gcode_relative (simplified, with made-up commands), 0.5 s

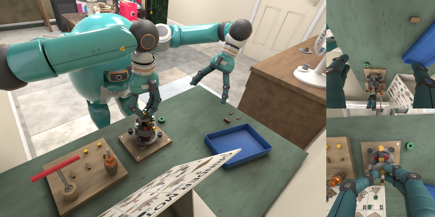R 474 -58 143, 0 1 -100, -12 99 1, 8, tips 0 -11 145, 12 13 147, -12 14 147. L 470 225 131, 5 -42 -90, 99 11 0, 126, tips 0 75 145, 12 -74 147, -12 -74 147. Base. Camera 854 -263 526, -62 45 -65, 54 84 7

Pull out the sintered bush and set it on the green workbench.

T1 G91 G1 X-0.1 Y0.4 Z23.9 A0.0 B0.0 C0.0 S0.0
T1 M100 (thumb) 0.0 1.2 0.8
T1 M100 (index) 0.0 -0.9 -0.2
T1 M100 (middle) 0.0 -2.5 -0.6
